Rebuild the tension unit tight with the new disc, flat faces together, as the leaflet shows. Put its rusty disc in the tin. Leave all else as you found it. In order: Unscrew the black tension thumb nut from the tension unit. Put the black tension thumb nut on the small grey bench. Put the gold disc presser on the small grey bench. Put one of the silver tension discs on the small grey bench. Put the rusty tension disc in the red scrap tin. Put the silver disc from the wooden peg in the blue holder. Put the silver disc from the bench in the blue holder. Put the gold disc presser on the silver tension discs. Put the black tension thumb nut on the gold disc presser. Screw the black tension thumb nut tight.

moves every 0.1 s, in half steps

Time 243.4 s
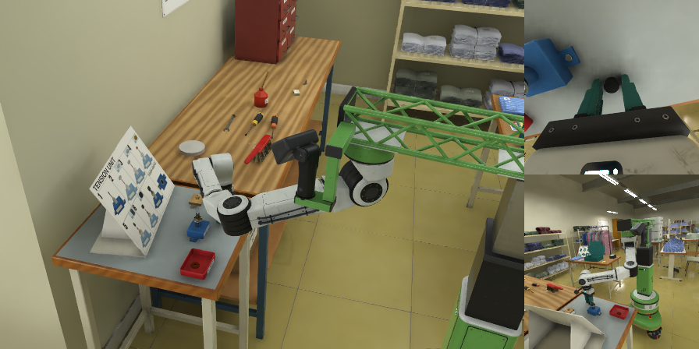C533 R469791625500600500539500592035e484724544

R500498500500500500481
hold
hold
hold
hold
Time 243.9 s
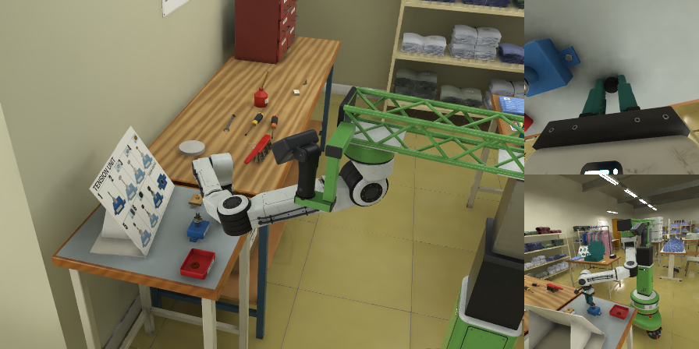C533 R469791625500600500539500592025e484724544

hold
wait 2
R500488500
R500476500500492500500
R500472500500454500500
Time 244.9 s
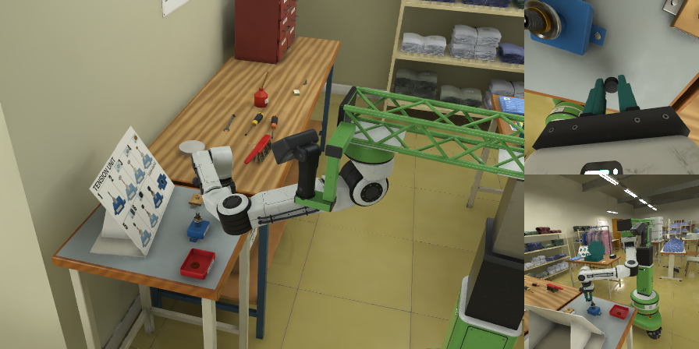C533 R469784625500600500477500597024e484723543

R491468491500388500500
R489468490500388500500e500498496
R486468489499390498500e499494494
R485468487499390498500e499496494
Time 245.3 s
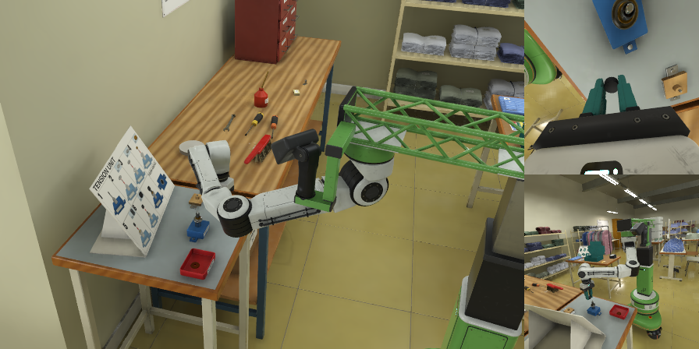C533 R466778623500600500413500549024e484723542

R484472485500388500500e501502493
R481474482498388501500e502500490
R478476481500388500500
R478476481500388500500
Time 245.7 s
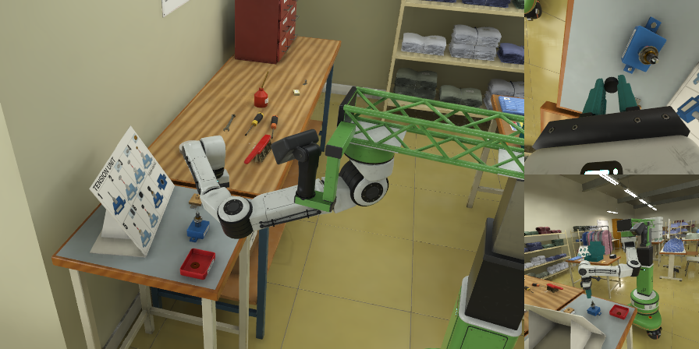C533 R462771619500600500408500460024e485724540

R477478480500388500500e499484487
R477480480500388500500e496474486
R477482480500388500500e499488489
R480486481500388500500e501500493
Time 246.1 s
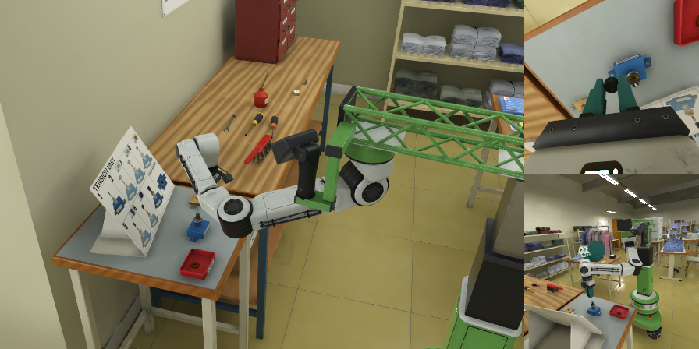C533 R457767615500600500467500406024e485721538

R478488481500388500500e499482487
R478490481500388500500e499482487
R481492482500388500500e501498493
R483496483500390500500e503510497
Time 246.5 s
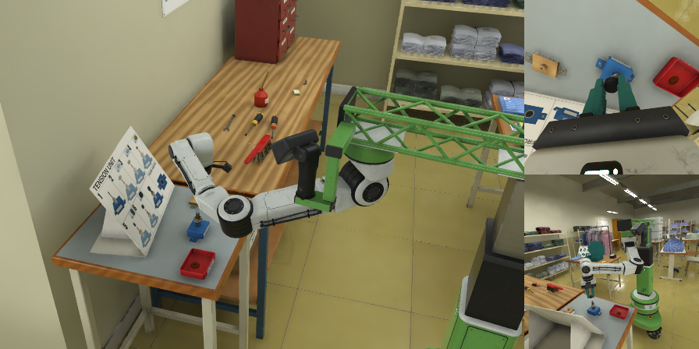C533 R452765611500600500547500412024e484719536

R483496486500390500500e500490491
R485498487500388500500e499490494
R488502488500388500500e502502495
R492508493500388500500e504514498
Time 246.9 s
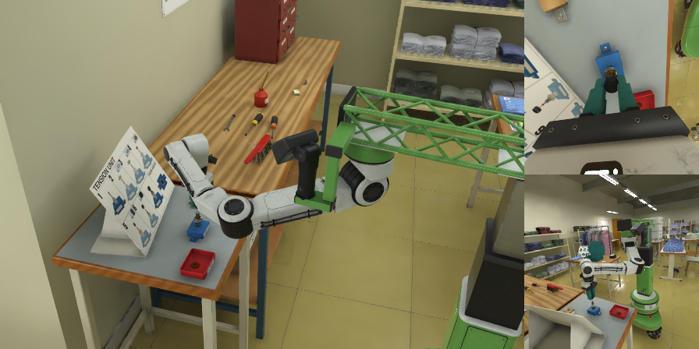C533 R449765608500600500597500474024e485719535

R496508495501396502500e503516501
R497510499501434502500
R499510498500474500500
hold
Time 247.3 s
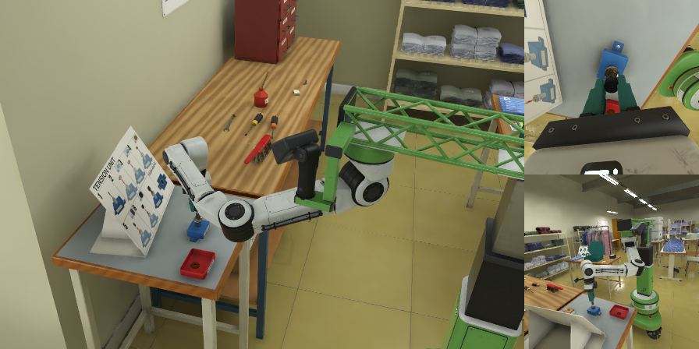C533 R448767607500600500597500524024e485722535

hold
hold
R500502500
R500506500
R500508500
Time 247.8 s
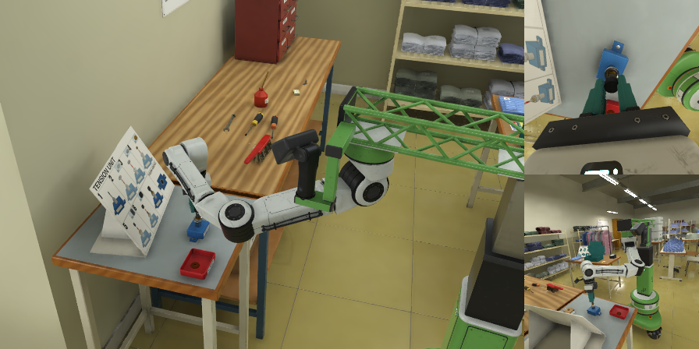C533 R448768607500600500597500524024e485722535

R500506500
R500506500
R500506500
R500504500
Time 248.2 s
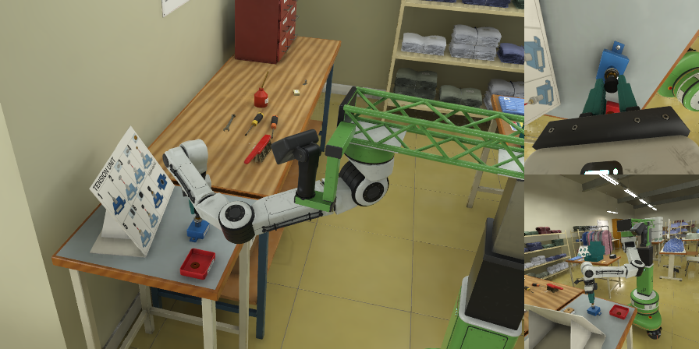C533 R448769607500600500597500524024e486723535

hold
hold
R500502500500548500500
R500502500500598500500e497484497
R500502500500618500500
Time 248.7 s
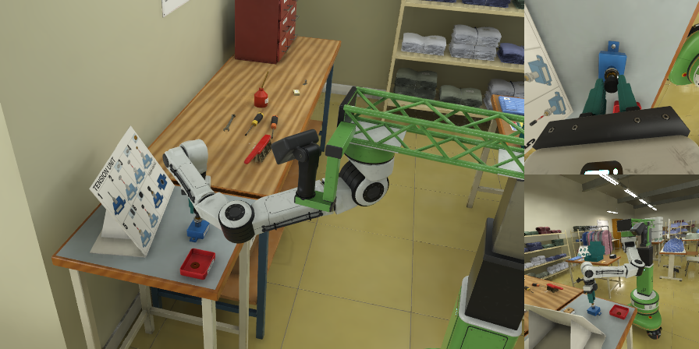C533 R448769607500600500600500490024e485722535

R500502500500620500500
R500502500500620500500e497482497
R500502500500620500500
R500502500500620500500
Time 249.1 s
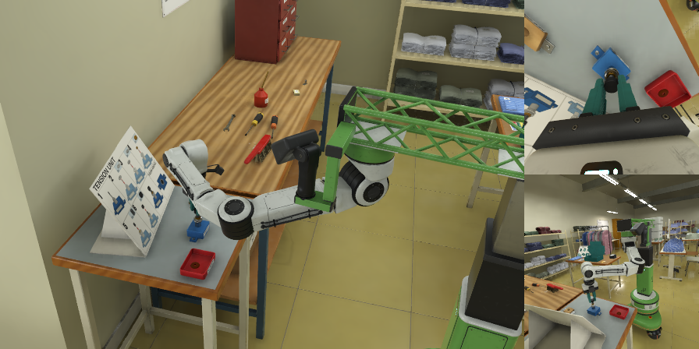C533 R448769607500600500557500418024e485718534

R500502500500620500500e498486496
R500502500500620500500
R500502500500620500500
R500502500500620500500e497484499
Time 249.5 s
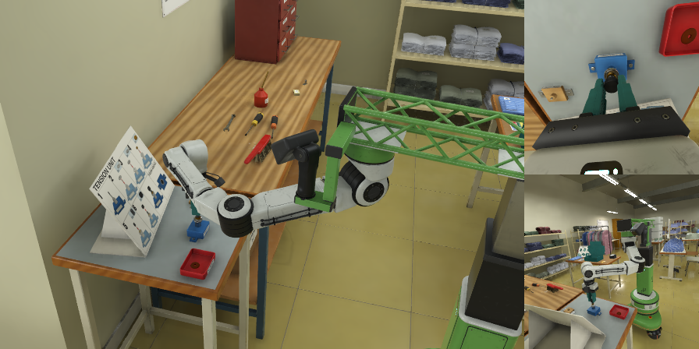C533 R448769607500600500473500404024e484716533

R500502500500620500500
R500502500500620500500
R500502500500620500500e499490498
R500502500500620500500
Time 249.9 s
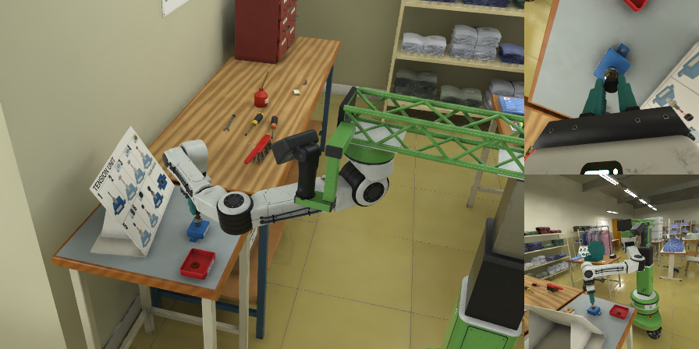C533 R448769607500600500408500460024e484713533

R500502500500620500500
R500502500500620500500e499490498
R500502500500620500500
R500502500500618500500
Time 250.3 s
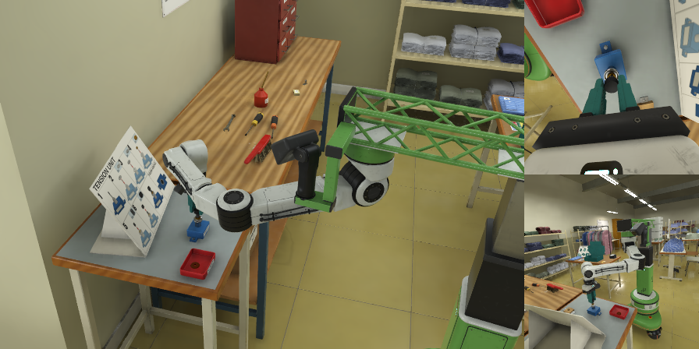C533 R448769607500600500406500535024e484711533

R500502500500618500500e500494500
R500502500500620500500
R500502500500620500500e498490501
R500502500500620500500
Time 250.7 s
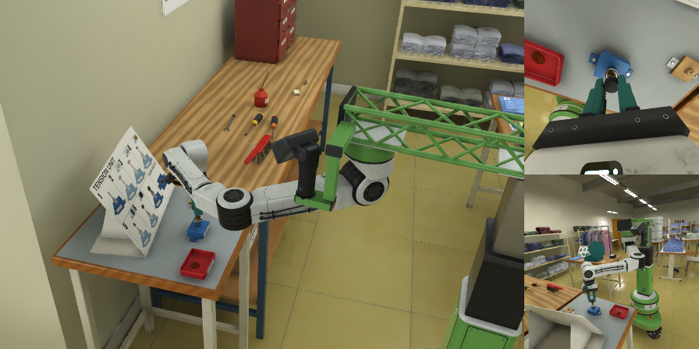C533 R448770607500600500477500597024e484710533

R500502500500620500500
R500502500500620500500e500494500
R500502500500610500500
R500502500500570500500
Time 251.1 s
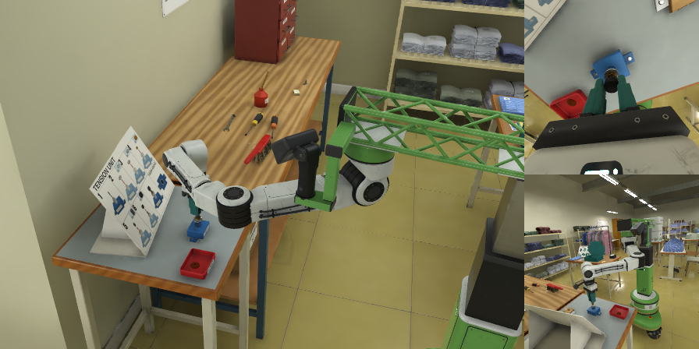C533 R448770607500600500558500581024e484709533

R500502500500528500500
hold
hold
R500502500500498500510
R500502500500498500507
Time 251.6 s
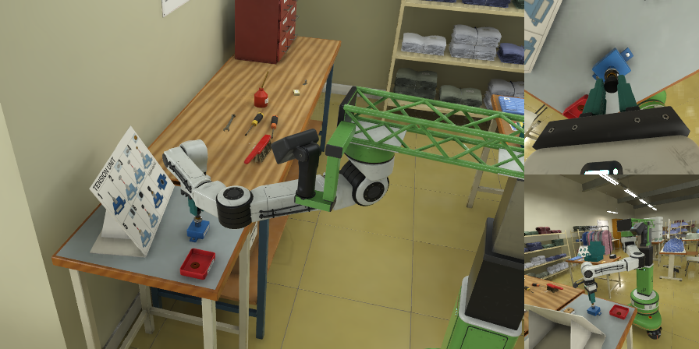C533 R448770607500600500568500573024e484709533

hold
hold
hold
hold
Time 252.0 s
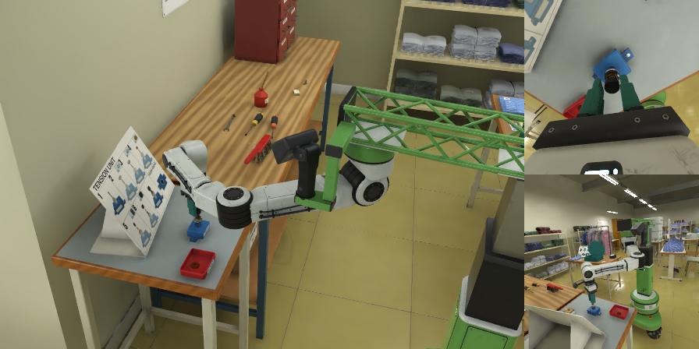C533 R448770607500600500568500574031e484709533

R501498502500492500500
R503498501500450500500e500500500
R502500499500406500500
R499500498500384500500e500504500
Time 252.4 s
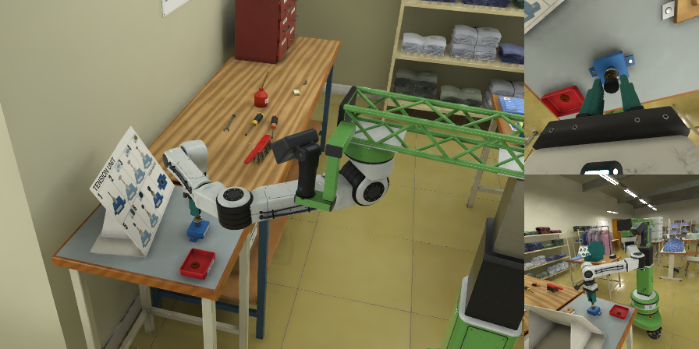C533 R449770607500600500528500596031e484710533

R500500500500378500500
R500498500500378500500e500502500
R500498500500378500500
R500498500500378500500
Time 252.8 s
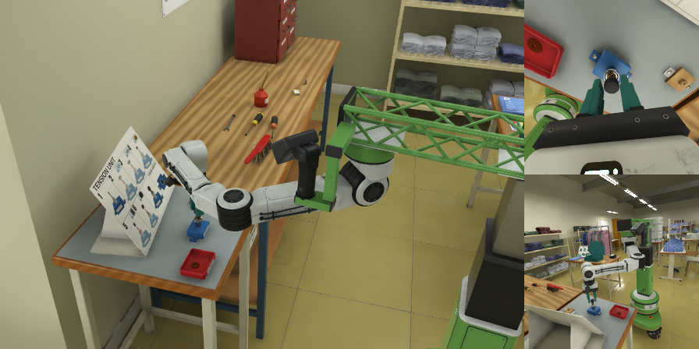C533 R448770607500600500443500582031e484711533

R501500502500378500500e502508499
R500500500500380500500
R502500499500380500500e500504500
R502500499500378500500
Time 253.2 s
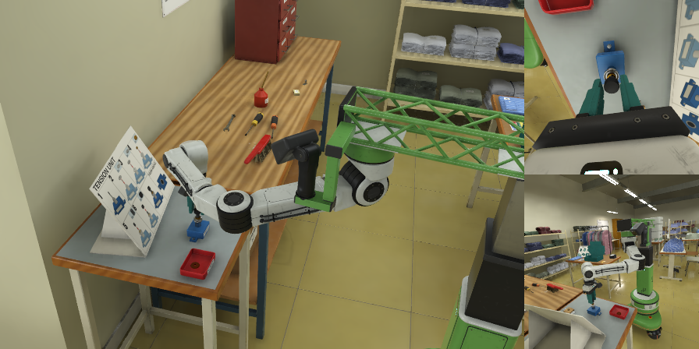C533 R448770607500600500400500507031e484712533

R500498500500378500500e501508502
R500498500500378500500
R500500500500378500500e501508502
R502502499499378498500
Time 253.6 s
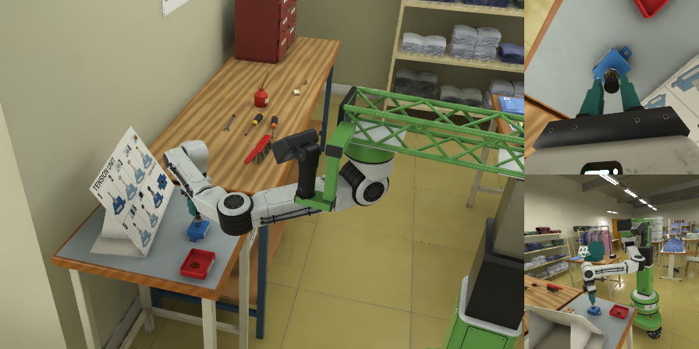C533 R448770607500600500432500427031e484714533

R500498500500378500500e501508502
R500498500500378500500
R500498500500380500500e501510502
R501500502500380500500
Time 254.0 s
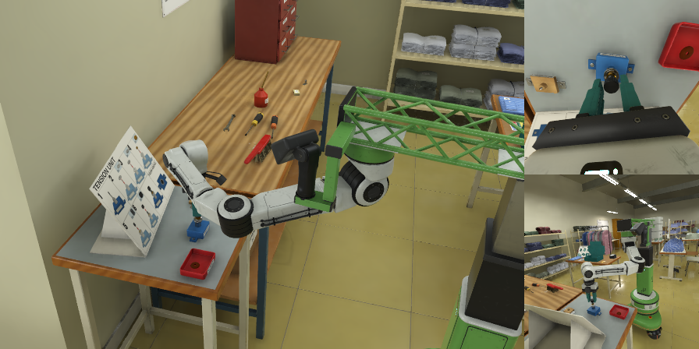C533 R448770607500600500514500401031e485717533

R501500502500378500500e503512501
R502500499500378500500
R499498498500378500500e503512501
R500500500500378500500
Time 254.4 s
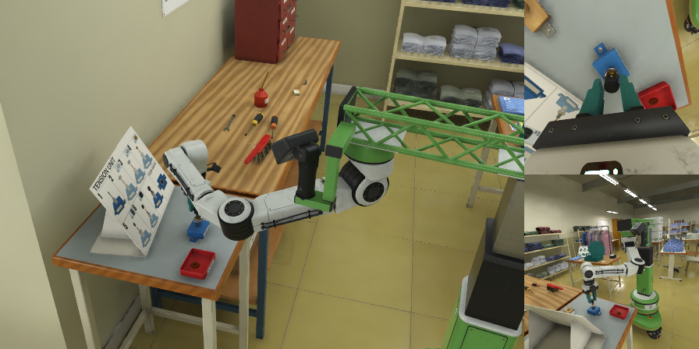C533 R448770607500600500586500450031e485720534

R500500500500386500482
R501500502500428500500e501506502
hold
R502498499
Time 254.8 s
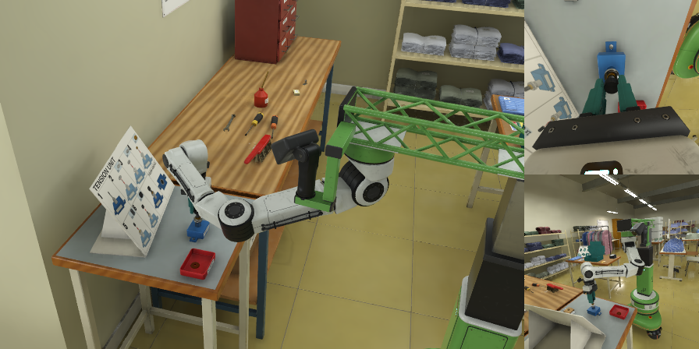C533 R448770608500600500600500490024e485721535

R500498500501500502500
hold
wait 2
R500498500500550500500
R500498500500600500500
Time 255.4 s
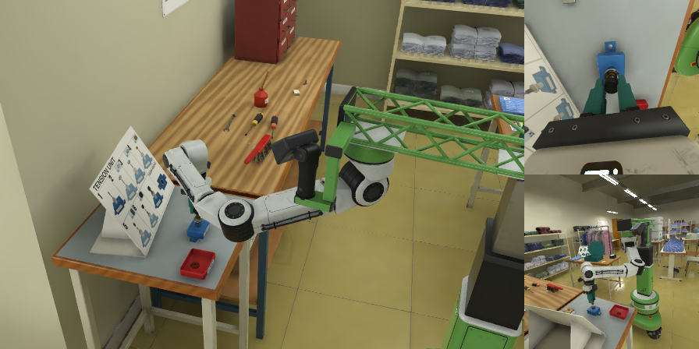C533 R448770608500600500597500477024e485721534

R500498500500620500500e497482495
R500498500500620500500
R499498498500622500500
R500498500500622500500e499484494
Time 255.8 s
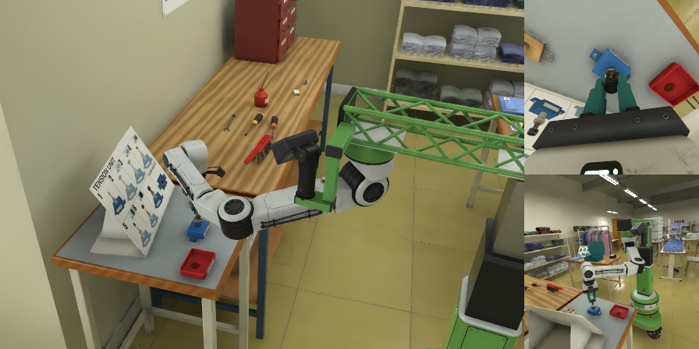C533 R449770607500600500544500410024e485718534

R500498500500622500500
R500498500500622500500e498484496
R498498501500622500500
R498498501502622499500e498484496
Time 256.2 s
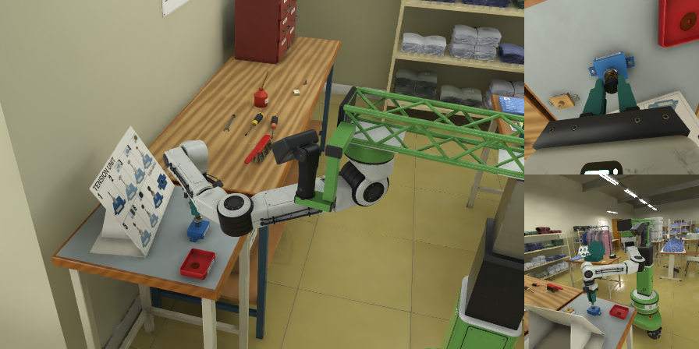C533 R449770607500600499457499410024e484715533

R498498501502620499500
R498498501500620500500
R501498502500622500500e499488498
R501498502500622500500
